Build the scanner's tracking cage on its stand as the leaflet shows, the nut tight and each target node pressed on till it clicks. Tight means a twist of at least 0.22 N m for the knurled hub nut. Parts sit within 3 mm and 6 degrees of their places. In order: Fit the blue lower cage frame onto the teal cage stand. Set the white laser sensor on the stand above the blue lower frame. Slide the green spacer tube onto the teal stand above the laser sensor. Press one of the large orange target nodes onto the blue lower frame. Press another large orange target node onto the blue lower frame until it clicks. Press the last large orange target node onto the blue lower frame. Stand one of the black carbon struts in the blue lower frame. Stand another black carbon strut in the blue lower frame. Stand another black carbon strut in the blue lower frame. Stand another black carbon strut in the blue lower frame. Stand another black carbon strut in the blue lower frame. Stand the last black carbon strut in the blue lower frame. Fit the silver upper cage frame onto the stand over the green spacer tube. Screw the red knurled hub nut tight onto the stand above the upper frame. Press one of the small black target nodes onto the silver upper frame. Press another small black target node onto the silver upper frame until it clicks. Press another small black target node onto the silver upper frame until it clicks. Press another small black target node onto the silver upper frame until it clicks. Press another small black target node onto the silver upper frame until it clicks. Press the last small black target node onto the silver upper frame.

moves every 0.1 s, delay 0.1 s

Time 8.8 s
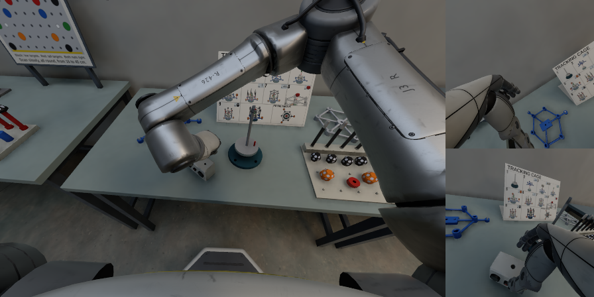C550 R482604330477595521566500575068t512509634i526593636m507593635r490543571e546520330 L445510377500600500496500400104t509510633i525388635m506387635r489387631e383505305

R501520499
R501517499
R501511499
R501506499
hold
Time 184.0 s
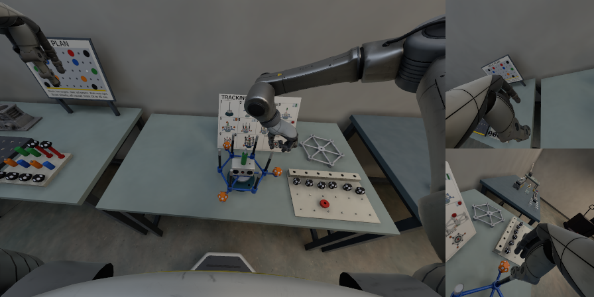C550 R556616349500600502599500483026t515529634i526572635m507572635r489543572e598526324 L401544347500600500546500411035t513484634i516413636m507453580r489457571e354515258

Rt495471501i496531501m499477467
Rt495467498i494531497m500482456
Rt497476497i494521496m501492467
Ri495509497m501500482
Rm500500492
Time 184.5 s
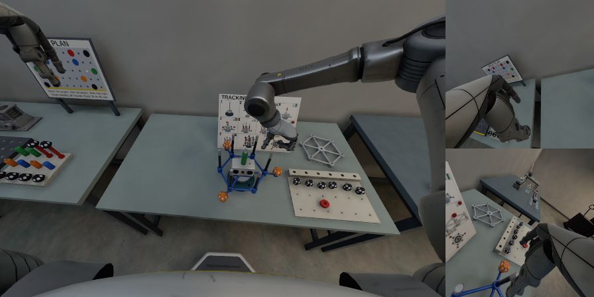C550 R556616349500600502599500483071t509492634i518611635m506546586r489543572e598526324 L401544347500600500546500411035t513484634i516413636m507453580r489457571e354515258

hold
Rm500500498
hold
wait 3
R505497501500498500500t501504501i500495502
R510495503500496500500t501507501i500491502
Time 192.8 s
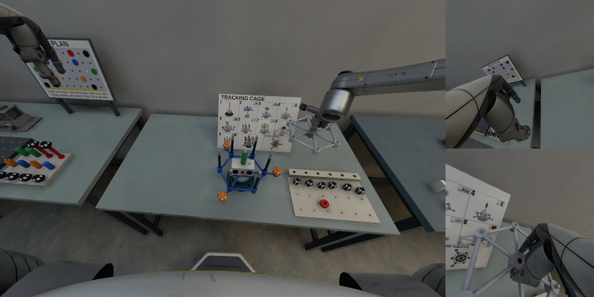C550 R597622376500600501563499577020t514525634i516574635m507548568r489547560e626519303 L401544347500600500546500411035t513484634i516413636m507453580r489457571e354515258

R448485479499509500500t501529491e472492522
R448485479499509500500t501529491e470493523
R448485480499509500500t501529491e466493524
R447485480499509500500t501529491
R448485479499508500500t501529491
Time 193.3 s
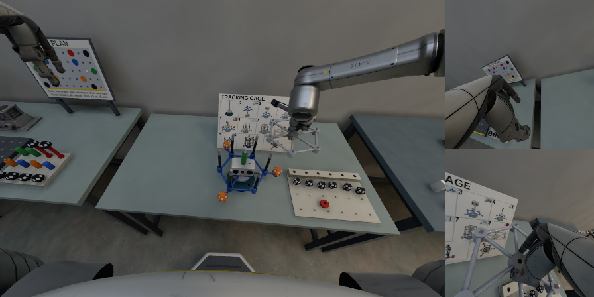C550 R570614366500600501575499566020t514525634i516574635m507548568r489547560e611515313 L401544347500600500546500411035t513484634i516413636m507453580r489457571e354515258

R448485479499508500500t501529491
R449485479499509500500t500529491
R450486480499509500500t500529491
R451488480499508500500t500529491
R453491481500508500500t500529491e455500516
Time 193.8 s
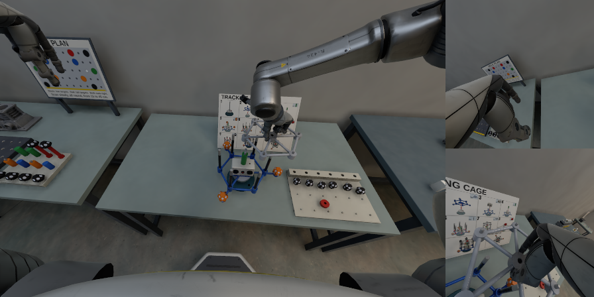C550 R545608357501600501584499554020t514525634i516574635m507548568r489547560e591513323 L401544347500600500546500411035t513484634i516413636m507453580r489457571e354515258

R457494482500507500500t500529491e457503514
R461499484499507500500t500529491e461506512
R471503487499505501500t500529491e469507508
R483507492500503501500t500529491e481508506
R494507496t500529491
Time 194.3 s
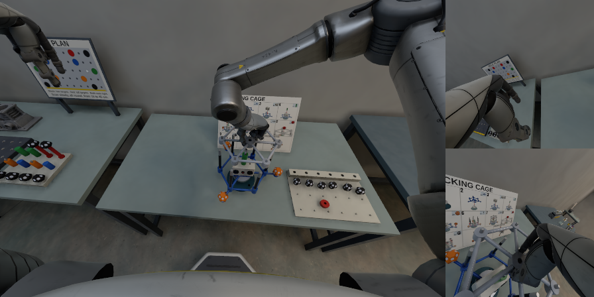C550 R525607349501600500590499543020t514525634i516574635m507548568r489547560e574515329 L401544347500600500546500411035t513484634i516413636m507453580r489457571e355515258

R499504498t500529491
R501501498t500529491
Rt499529491
Rt499529491
Rt499529491
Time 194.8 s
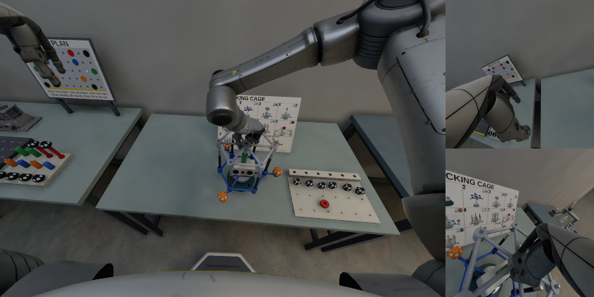C550 R524610349501600500590499543020t514525634i516574635m507548568r489547560e572517329 L401544347500600500546500411035t513484634i516413636m507453580r489457571e354515258

Rt499529491
Rt499529491
Rt499529491
R503499499t499529491
Rt499529491
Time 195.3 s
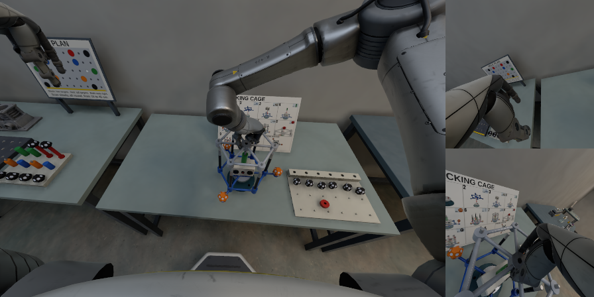C550 R524610349500600500590499543020t514525634i516574635m507548568r489547560e573517329 L401544347500600500546500411035t513484634i516413636m507453580r489457571e354515258

Rt499529491
R502498498t499529491
Rt499529491
Rt498529491
R501501498499499500500t498529491
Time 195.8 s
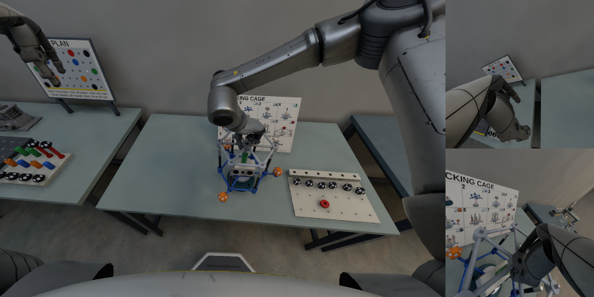C550 R524610349500600500590499543020t514525634i516574635m507548568r489547560e573517329 L401544347500600500546500411035t513484634i516413636m507453580r489457571e354515258

R502504498498497500500t498529491
R502507498t498529491
R502508499t498529491
R501509499t498529491
R501509498t498529491
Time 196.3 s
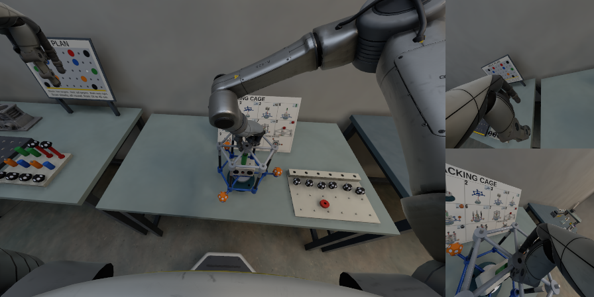C550 R525614349501600499589500545020t514525634i516574635m507548568r489547560e573519330 L401544347500600500546500411035t513484634i516413636m507453580r489457571e354515258

R501509498500499500500t498529491
R501508499t498529491
R501507499500498500500t498529491
R501506498t498529491
R501505498t498529491
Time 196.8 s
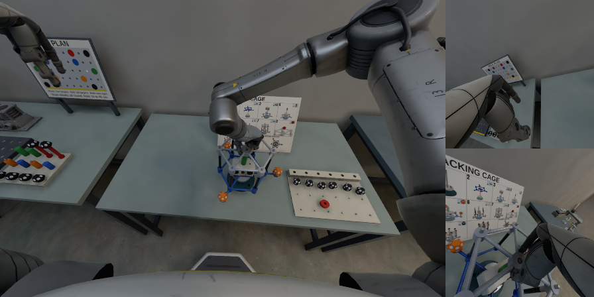C550 R525619348501600498588500547020t514525634i516574635m507548568r489547560e572523331 L401544347500600500546500411035t513484634i516413636m507453580r489457571e354515258

Rt497529491
R501500499t497529491
Rt497529491
Rt497529491
Rt497529491
R501500499t497525493i504475492
Rt499511498i502489498
Rt500499500i500501500
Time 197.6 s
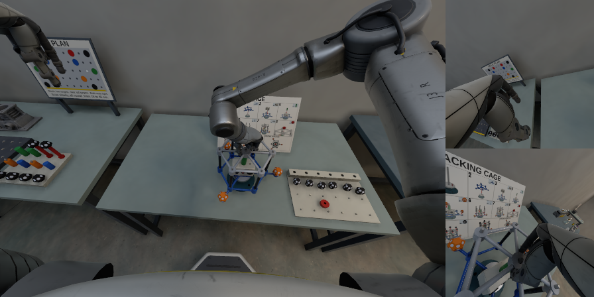C550 R525621349501600498588500547021t514524634i516575636m507548568r489547560e572524331 L401544347500600500546500411035t513484634i516413636m507453580r489457571e354515259

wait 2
Rt500499500i500500499
Rt500498500i500502500
Rt499495500i500506500m500499503r500499502
Rt499493499i501510500m500499506r500497506
Rt499495500m500500506r500497507
Ri501504500m500500507r500498507
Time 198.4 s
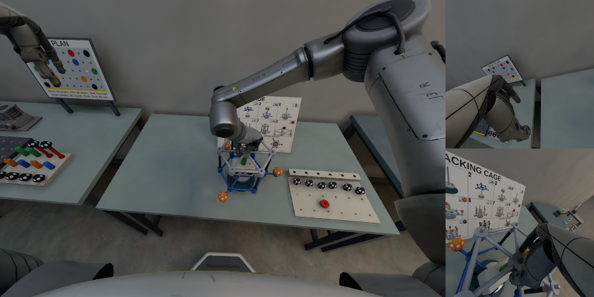C550 R525621349501600498588500547033t513516634i516584635m507547572r489545564e572524331 L401544347500600500546500411035t513484634i516413636m507453580r489457571e354515258

Rm500500506r500499505
Rt500501500i500499500m500500505
Rm500500503r500500502
hold
R501498499
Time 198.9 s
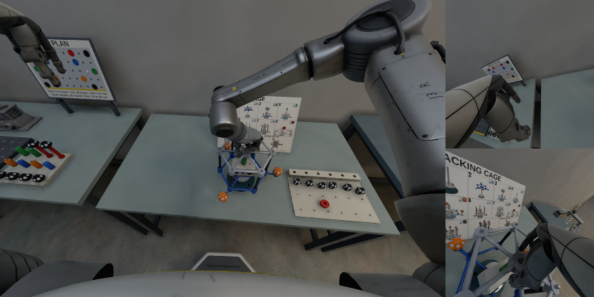C550 R525621349501600498588500547034t513516634i517586635m507547580r489543571e572524331 L401544347500600500546500411035t513484634i516413636m507453580r489457571e354515258

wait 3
Rt500501500i500498500
R501500498t501503500i500495500
hold
R501500499t501503500i500496500
Rt501503500i500496500
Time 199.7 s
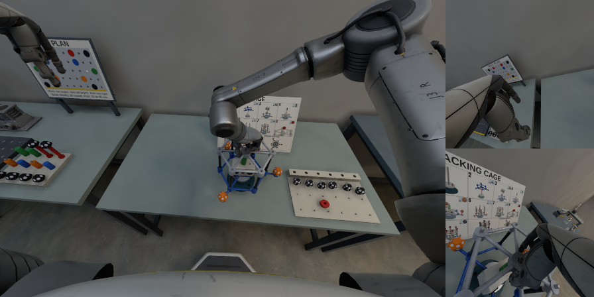C550 R525621348501600498588500547029t513518634i517581635m507547580r489543571e572524331 L401544347500600500546500411035t513484634i516413636m507453580r489457571e354515258

Rt501503500i500496500
Rt501504500i500496500
Rt501504500i500496500
Rt501504500i500495500
Rt500499500i500495500
Rt500503499i500497499
Rt501514497i501487497m500500498r500500498
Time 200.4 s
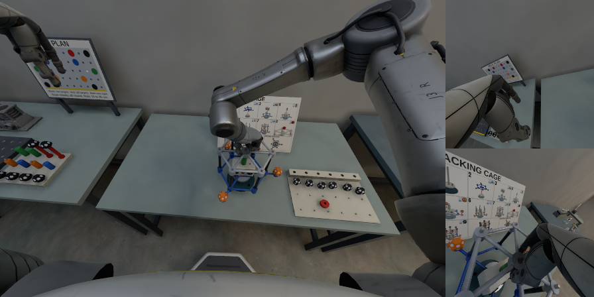C550 R525621349501600498588500547023t514522634i516576636m507547580r489543571e572524331 L401544347500600500546500411035t513484634i516413636m507453580r489457571e354515259

Rt502526494i503478493m500500496r500500497
Rt503528493i504474492r500500497
Rt501518496i502483495m500500497r500500497
R502499499500499500500t500512497i501488497m500500497r500500497
R502499499500498500500t500512497m500500497r500500497
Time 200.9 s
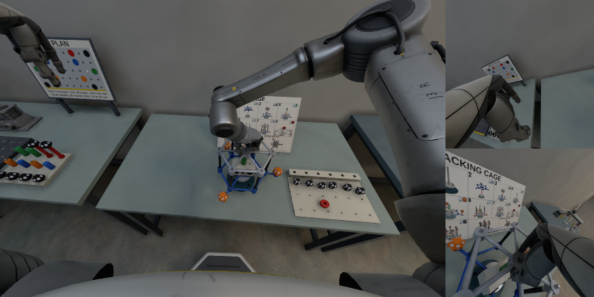C550 R525621349501600498588500547020t514525634i516575635m507547576r489543567e572524331 L401544347500600500546500411035t513484634i516413636m507453580r489457571e354515258

Rt501512497m500500497r500500497
Rt500513497m500500497r500501497
Rt500513498m500500497r500501497
Rt500513498m500500497
Rt500513498m500501497r500501498
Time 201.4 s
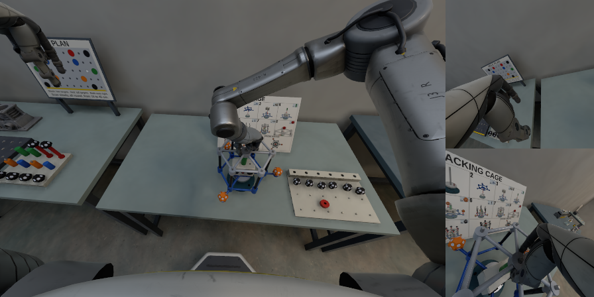C550 R525621349501600498587500549021t514524634i516574635m507547571r489544562e572523331 L401544347500600500546500411035t513484634i516413636m507453580r489457571e354515258

Rt500513497
Rt500508499i501493499
Rt500501500i500499500m500499501r500499501
Rt500499500i500501500
hold
Rt500499500i500501500m500500501
Rt500499500
Rt499496500i500504500
Rt499492500i500509500m500500504r500500504
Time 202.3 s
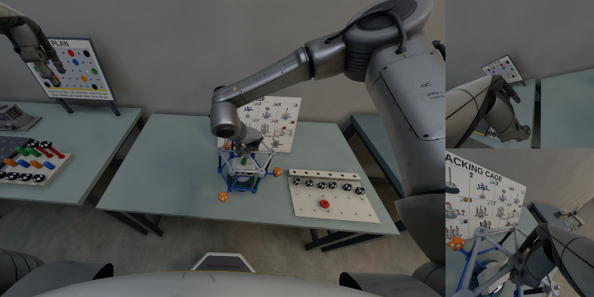C550 R525621349501600498587500549026t514521634i516578635m507547570r489544562e572523331 L401544347500600500546500411035t513484634i516413636m507453580r489457571e354515258

Rt499491500m500500507r500499506
Rt499496500m500500507r500499506
Rt500501500m500500505r500500505
Rm500500503
Rr500500502
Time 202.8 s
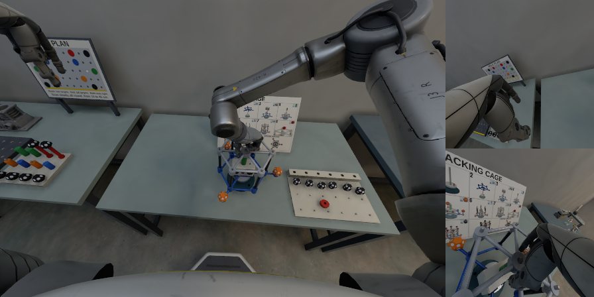C550 R525621349501600498587500549035t513515634i516585635m507547579r489543570e572523331 L401544347500600500546500411035t513484634i516413636m507453580r489457571e354515258

Rm499500501
Ri501500500r500500501
Rm500500501
R501498499
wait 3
R502493498
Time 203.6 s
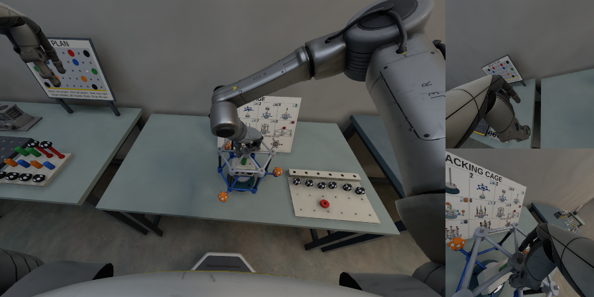C550 R525620349501600498587500549035t513516634i517585635m507547580r489543571e572523331 L401544347500600500546500411035t513484634i516413636m507453580r489457571e354515258

R504485497
R508478496
R510476495501501500500
R509481496
R507488497500501500500
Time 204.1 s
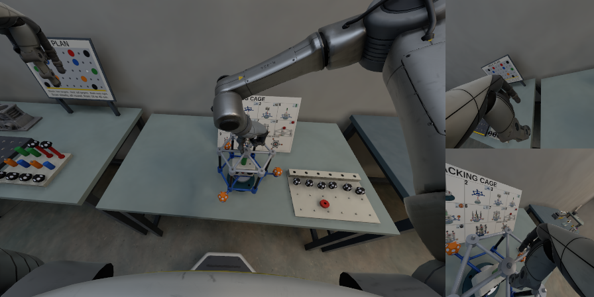C550 R528611347501600499588500548035t513516634i517585635m507547580r489543571e577516329 L401544347500600500546500411035t513484634i516413636m507453580r489457571e354515259

R505493498
hold
hold
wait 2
Rt500498500i500504501m500500504
Rt498490501i503513502m499505524
